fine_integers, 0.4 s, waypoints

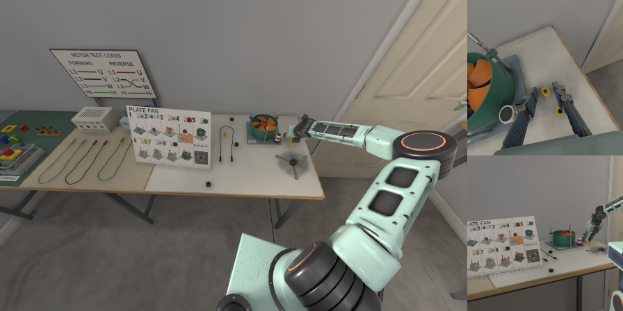R 739 39 37, 61 9 -79, 14 -99 -1, 38. Base. Camera -8 158 710, 59 19 -79, 30 -95 0
73902,3864,3653,-29137,-1964,-10012,3799,0,0,0

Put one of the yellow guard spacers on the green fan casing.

73930,3854,3633,-29137,-1965,-10016,900,9,3,0
